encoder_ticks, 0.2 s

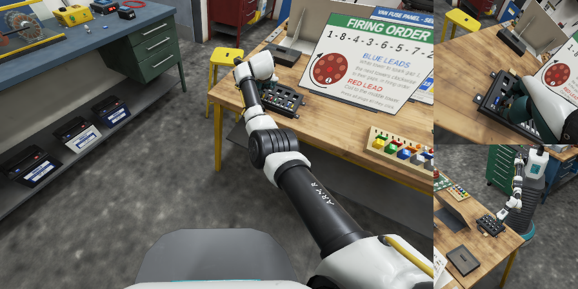R joints 65 -8 37 -29 -68 43, 738 -208 48, 4 -2 -100, 83 -55 4, 4, tips 15 34 123, 16 61 125, 7 45 63, -10 43 56, -22 41 51. Torso joints 301. Base. Camera 100 -2 531, 59 -1 -81, -1 -100 0
2788,1960,2473,1712,1273,2539,4,15,34,123,16,61,125,7,45,63,-10,43,56,-22,41,51,301,0,0,2048

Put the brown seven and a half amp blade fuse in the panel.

2793,1961,2459,1712,1275,2540,0,20,71,105,24,22,103,7,45,63,-10,43,56,-21,41,51,300,0,0,2048
